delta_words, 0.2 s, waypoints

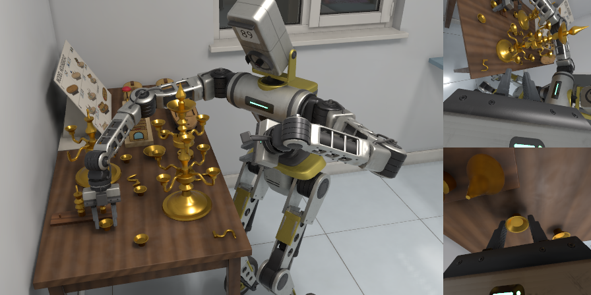R -376 930 1148, 6 97 -25, 97 0 24, 45. L 58 608 1037, -50 61 62, 15 -64 75, 24. Base. Camera 1743, 0 50 87, 100 1 0

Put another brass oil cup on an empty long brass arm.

R left 5 up 28 away 4 tipaway 0 close 10 L right 0 tipaway 0 B500500500
